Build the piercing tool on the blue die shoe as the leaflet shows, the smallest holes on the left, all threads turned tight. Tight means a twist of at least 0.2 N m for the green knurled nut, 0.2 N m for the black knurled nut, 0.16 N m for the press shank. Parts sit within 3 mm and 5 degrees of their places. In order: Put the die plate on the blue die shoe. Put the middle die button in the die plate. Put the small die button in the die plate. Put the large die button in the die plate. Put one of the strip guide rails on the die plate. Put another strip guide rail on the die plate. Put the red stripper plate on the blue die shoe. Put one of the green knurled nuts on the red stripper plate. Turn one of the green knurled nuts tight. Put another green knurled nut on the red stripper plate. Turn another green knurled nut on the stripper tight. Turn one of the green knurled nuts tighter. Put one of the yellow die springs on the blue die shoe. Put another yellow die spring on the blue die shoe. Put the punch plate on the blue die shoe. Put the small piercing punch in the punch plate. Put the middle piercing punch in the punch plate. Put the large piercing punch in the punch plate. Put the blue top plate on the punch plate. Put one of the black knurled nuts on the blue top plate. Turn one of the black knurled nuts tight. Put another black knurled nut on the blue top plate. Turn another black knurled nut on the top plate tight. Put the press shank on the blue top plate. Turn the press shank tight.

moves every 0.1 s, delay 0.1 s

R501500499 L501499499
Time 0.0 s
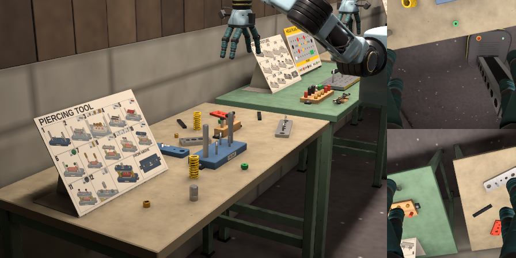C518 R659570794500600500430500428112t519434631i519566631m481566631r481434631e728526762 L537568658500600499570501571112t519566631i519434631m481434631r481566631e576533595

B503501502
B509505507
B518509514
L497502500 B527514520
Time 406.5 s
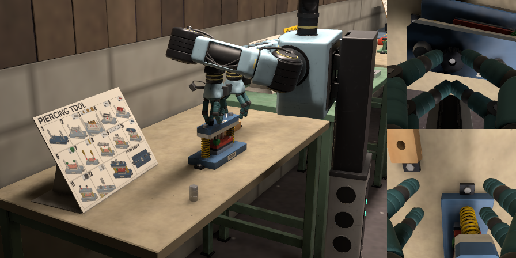C518 R537639731500600500585500447066t519459631i519541631m481541631r481459631e603578771 L516630677501600500539500592016t520517630i519484630m481495626r481505626e494555606

hold
hold
L502499497500511500500
L501499495500523500500
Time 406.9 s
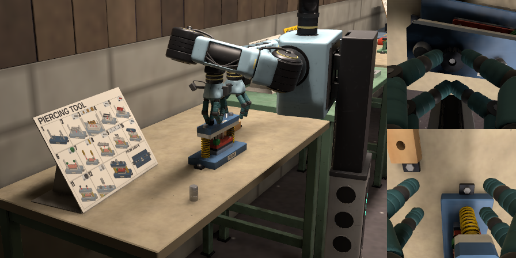C518 R537639731500600500585500447066t519459631i519541631m481541631r481459631e603578771 L516630677500600500540500592016t520517630i519484630m481495626r481505626e494555606

L500499494500532500500
L499499493501535500500t498476488i501537475
L500499493500537500500i501537475
L501499492500535499500t499476488i501534477
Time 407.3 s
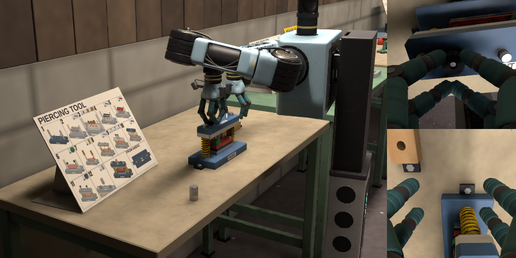C518 R537639731500600500585500447066t519459631i519541631m481541631r481459631e603578771 L515630676500600500564500577012t520516630i519487630m481495626r481505626e493556605

L503499492500526499500i502533477
Li500531479
L506499491
hold
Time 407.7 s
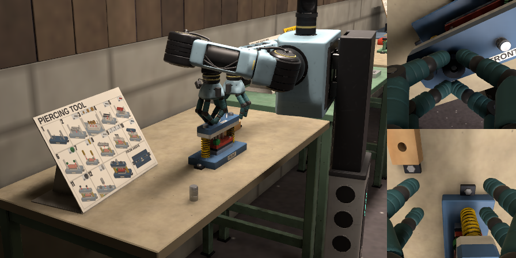C518 R537639732500600499585500447066t519459631i519541631m481541631r481459631e603578771 L514630677500600501585499553005t520512629i519491628m481495626r481505626e493557604

hold
hold
L507498491t499489495i500516492m500513493r500487493e501496501
L507497492499498500500t499500500i500499500m500499500r500499500
L508496493499484500500t500502500i500498500m500498500r500502500
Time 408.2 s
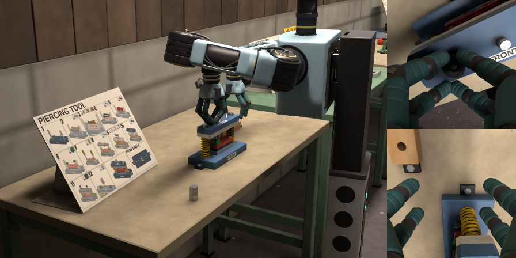C518 R537639732500600499585500447066t519459631i519541631m481541631r481459631e603578771 L514630676500600501585499552007t521513629i519490629m481495626r481505626e493557603

L509496495499468500500t500503500i500497500m500496500r500504500
L509497498500455500500t499505500i500496500m500492501r500509501
L508499502500449500500t498505500i500495500m500489503r500511503
L505502506500446500500t498505501i500494501m500490504r500511504
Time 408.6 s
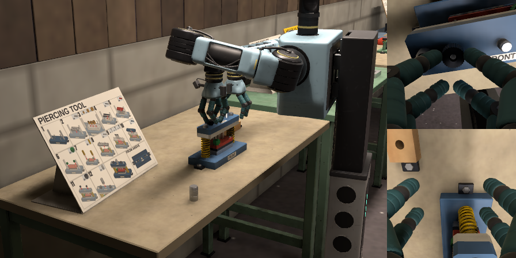C518 R538638731499600500585500447066t519459631i519541631m481541631r481459631e603578771 L516628675500600500563500577022t521521630i519482630m481488627r481512627e494555604

L503504508500448500500t498504501i500495501m500492503r500508503
L502503505500462500500t499501501r500505502
Lt500499500i500498501m500497501r500503501
L501500499t500498500i500497501m500498500
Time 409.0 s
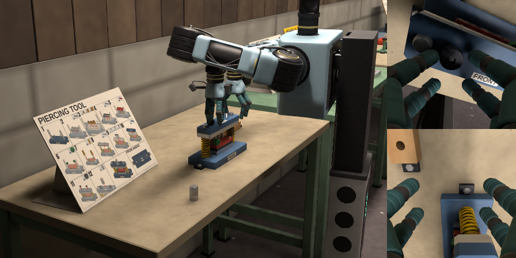C518 R537639731500600500585500447066t519459631i519541631m481541631r481459631e603578771 L517630678500600500517500599030t519524631i519479630m481479631r481521631e494555607

Li500498501
Li500498501m500499500r500501500
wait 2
L501500499t500494500i500505500m500505500r500494500
Lt500495499i500504499m500504499r500496499
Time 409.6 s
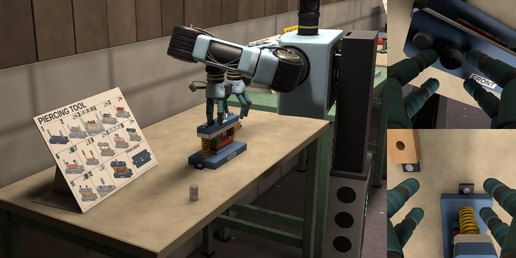C518 R537639731500600500585500447066t519459631i519541631m481541631r481459631e603578771 L517629678500600500513500599029t519523631i519477631m481478631r481522631e494554607

Lt500489496i500517494m500517494r500483494
L501500499t500481492i500530486m500529486r500471486
Lt500475488i500538478m500535479r500465479
Lm500524485r500476484
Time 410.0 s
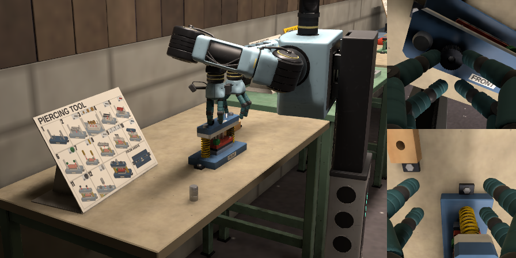C518 R537639731500600500585500447066t519459631i519541631m481541631r481459631e603578771 L517630678500600500513500599018t519517630i519482630m481493626r481506626e494555608

Lt500475488i500537478m500524485r500476485
L501499499500501500500
L501499498500506500500
L500499497500512500500
L500499497500517500500
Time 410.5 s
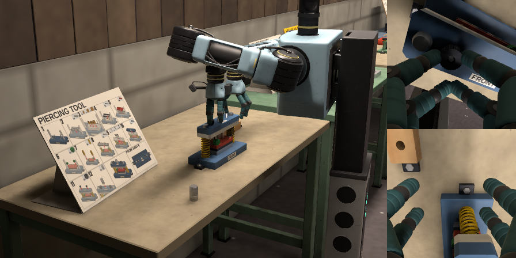C518 R537639731500600500585500447066t519459631i519541631m481541631r481459631e603578771 L517630678501600500516500599017t519516630i519483630m481495626r481505627e494555608

L500499496500519500500
L500499496501520500500i500538477r500476483
L500499496501519500500e500499497
L501499497501514500500
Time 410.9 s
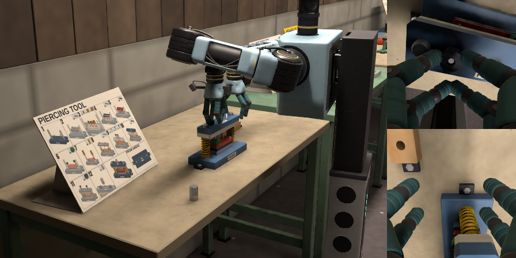C518 R537639731500600500585500447066t519459631i519541631m481541631r481459631e603578771 L517630677501600500533500594016t519516630i519483630m481495626r481505627e494555607

L502499497
hold
hold
hold
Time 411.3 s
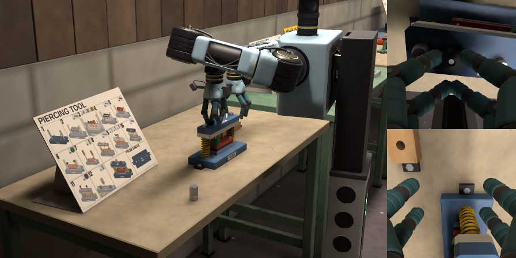C518 R537639731500600500585500447066t519459631i519541631m481541631r481459631e603578771 L516630677500600501544499590016t519515630i519484630m481495626r481505627e494555606

L502499497500506500500
L502499496500512500500
L501499496500517500500
L501499496500520500500
L501499495500520500500
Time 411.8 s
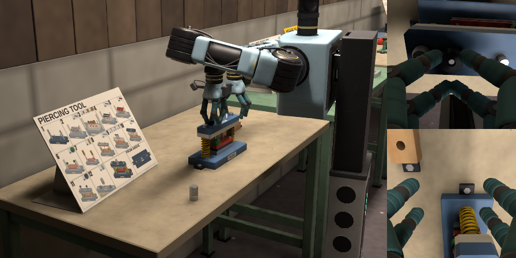C518 R537639731500600500585500447066t519459631i519541631m481541631r481459631e603578771 L516630677500600500553500585016t520515630i519484630m481495626r481505627e494555606

L503499495500519500500
L504499494500514500500
hold
hold
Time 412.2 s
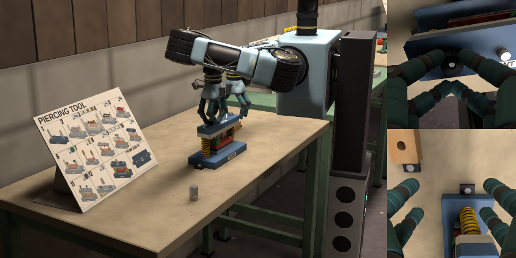C518 R537639731500600500585500447066t519459631i519541631m481541631r481459631e603578771 L515630677500600500568500573012t520514629i519486630m481495626r481505627e494556605

hold
Lt498478489i501534478
Li501534478
L505498495t499488495i501519491m500513493r500487493
Lt501500500i500501500m500501500r500501500
L506497497500491500500t500502500i500498500m500498500r500502500
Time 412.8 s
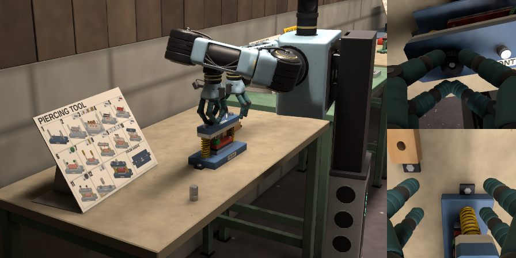C518 R537639731500600500585500447066t519459631i519541631m481541631r481459631e603578771 L515630677500600500571500571013t520514629i519486630m481495627r481505627e494556605

L507496499500473500500t500503500i500497500m500496500r500504500
L507497503500457500500t499505500i500496500m500491501r500508501
L505500506500446500500t499505501i500496500m500489503r500511503
L503503506500452500500t498505501i500496500m500489503r500511503e503495509
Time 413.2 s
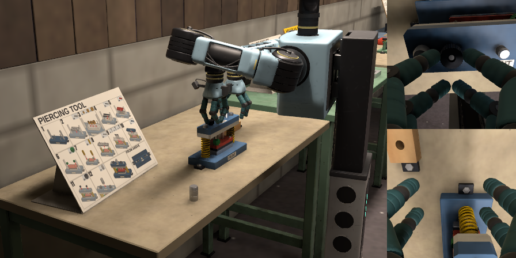C518 R538639731499600500585500447066t519459631i519541631m481541631r481459631e603578771 L517629676500600500553500585023t520520630i519480631m481490627r481510627e494555606

L501503504500468500500t499501500i500498500r500508502
Lt499500500m500495501r500505501
Lt500499500m500497501r500503501
Lr500502501
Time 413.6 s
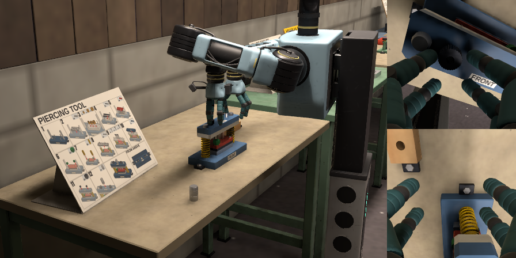C518 R537639731500600500585500447066t519459631i519541631m481541631r481459631e603578771 L517630678500600500515500599030t519523631i519477631m481480630r481520630e495554608

hold
Lt500495500i500505500m500505500r500495500
Lt500493500i500507500m500506500r500494500
Lt500493498i500511497m500511497r500489497
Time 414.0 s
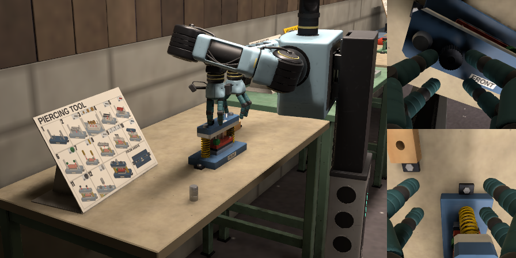C518 R537639731500600500585500447066t519459631i519541631m481541631r481459631e603578771 L517630678500600500513500599027t519521631i519478631m481479631r481521631e495554608

L501499498t500486494i500524490m500523490r500477490
Lt500478488i500536479m500532480r500467480
Lt500477488i500537478m500527482r500472482
Lt500475488i500538477m500524485r500475484
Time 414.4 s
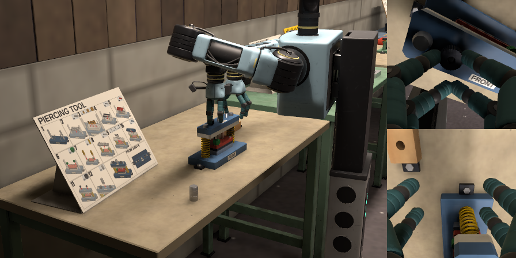C518 R537639731500600500585500447066t519459631i519541631m481541631r481459631e603578771 L517630678500600500513500599017t519516629i519483630m481495626r481505626e495554608

Lm500524485
L501499499t500476488r500476484
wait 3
L501499499500501500500
L501499498500506500500
L501499497500512500500
L500499496501517500500
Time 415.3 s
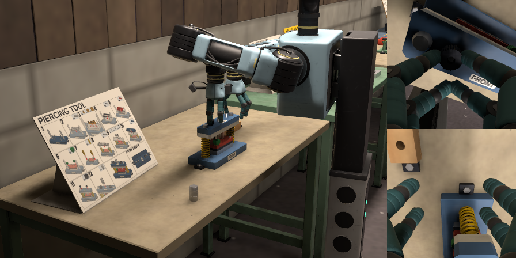C518 R537639731500600500585500447066t519459631i519541631m481541631r481459631e603578771 L517630678501600500513500599017t519516629i519483631m481495626r481505627e495554608

L500499496501519500500
L500499496501520500500
L500499496500519500500
L502499496500514500500
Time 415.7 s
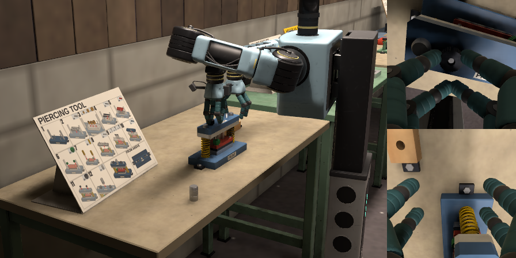C518 R537639731500600500585500447066t519459631i519541631m481541631r481459631e603578771 L517630677501600500533499594016t519516629i519483630m481495626r481505627e494555607

hold
hold
hold
hold
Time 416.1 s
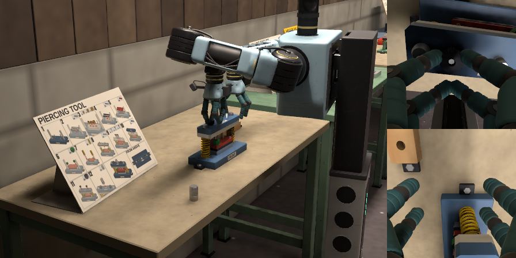C518 R537639731500600500585500447066t519459631i519541631m481541631r481459631e603578771 L517630677500600500544500590016t520516629i519484630m481495626r481505627e494555606

L503498498t499482492i500529484m500519488r500481488
L503497499500497500500t500494498i500511496m500507497r500493497
L504498501500482500500t500501500i500499500m500499500r500501500
L504499503500467501500t500503500i500497500m500497500r500503500
L503499503500469501500t500504500i500496500m500496500r500504500
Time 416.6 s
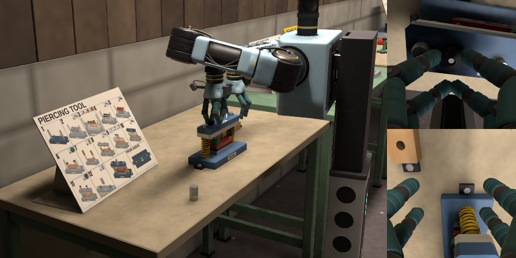C518 R537639731500600500585500447066t519459631i519541631m481541631r481459631e603578771 L517630677501600500542500591018t520517630i519483631m481494627r481506627e494555607

L502500501500480500500
L501500500t500501500
Lm500493502r500507502
Lt499501501m500490503r500509503
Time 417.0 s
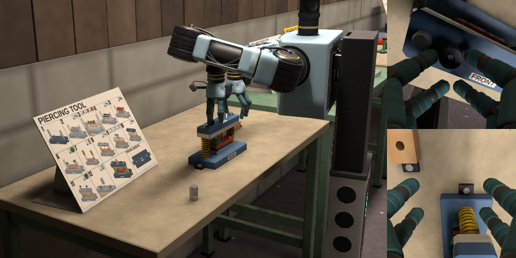C518 R538639731500600500585500447066t519459631i519541631m481541631r481459631e603578771 L518630678500600500514500599026t520521630i519478631m481490627r481510627e495554608

Lm500490503r500510503
Lt499502501i500499500m500493502r500507502
Lm500495501r500505501
Lt500489500i500511500m500508501r500493501
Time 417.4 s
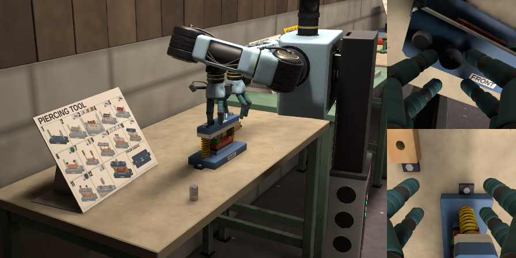C518 R537639731500600500585500447066t519459631i519541631m481541631r481459631e603578771 L518630678501600500513500599028t519522631i519478631m481481630r481520630e495554608

Lt500496499i500506499m500505499r500495499
Lt500489495i500518493m500518493r500482493
Lt500482490i500531483m500528484r500471484
Lt500476487i500537477m500531479r500468479
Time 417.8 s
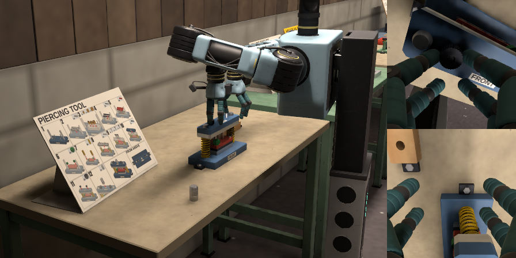C518 R537639731500600500585500447066t519459631i519541631m481541631r481459631e603578771 L518630678501600500513500599020t519518630i519482631m481487629r481513629e495554608

Lt500477489i500536478m500523485r500477485
Lt500476489i500537477m500523485r500476484
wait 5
L500499498501503501500
L500499497501509501500
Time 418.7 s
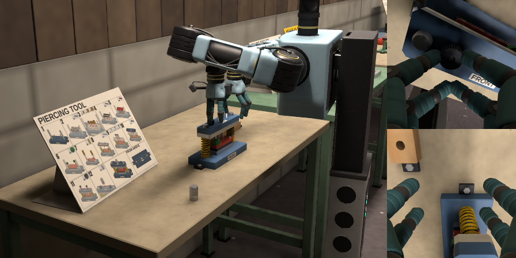C518 R537639731500600500585500447066t519459631i519541631m481541631r481459631e603578771 L518630678501600500513500599017t519516629i519483630m481495626r481505626e495555608

L500499497500514500500
L500499496500518500500
L499499496500519500500
L499499496500520500500
